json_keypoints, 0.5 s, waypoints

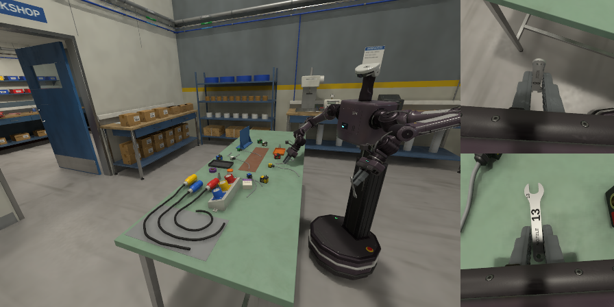R 446 -259 16, 55 -7 -83, -12 -99 0, 15. L 428 427 193, 61 0 -79, -21 -96 -17, 13. Base. Camera 1129 1112 652, -15 -92 -35, -98 18 -4
{"right": {"points": [380.6, -251.4, 115.7, 448.3, -242.0, 15.6, 444.1, -276.8, 15.6]}, "left": {"points": [354.2, 427.0, 287.5, 424.1, 411.7, 189.8, 431.0, 443.3, 195.2]}, "base": [0.0, 0.0, 0.000]}

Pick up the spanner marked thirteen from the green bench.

{"right": {"points": [380.8, -251.3, 127.3, 447.4, -248.9, 27.0, 444.9, -269.0, 26.9]}, "left": {"points": [355.3, 426.6, 287.5, 426.5, 417.5, 190.9, 430.7, 436.8, 194.2]}, "base": [0.2, 0.1, 0.000]}
